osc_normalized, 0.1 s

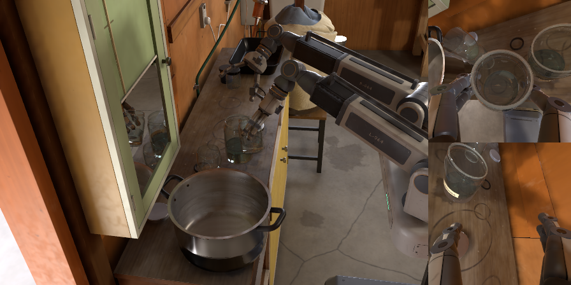R 676 -313 215, 56 54 -63, 78 -7 63, 126, tips 0 -75 146, 12 74 147, -12 74 147. L 587 -40 191, 54 26 -80, -7 -93 -35, 67, tips 0 44 145, 12 -40 147, -12 -40 146. Camera 390 1185 1013, 21 -80 -57, -98 -21 -7

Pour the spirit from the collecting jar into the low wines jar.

[0.000, 0.000, 0.000, 0.000, 0.000, 0.000, -1.00, 0.000, 0.000, 0.000, 0.000, 0.000, 0.000, 0.000, 0.000, 0.000, 0.017, -0.008, 0.007, 0.039, 0.020, -0.028, 0.17, 0.000, 0.000, 0.000, 0.000, 0.000, 0.000, 0.000, 0.000, 0.000]
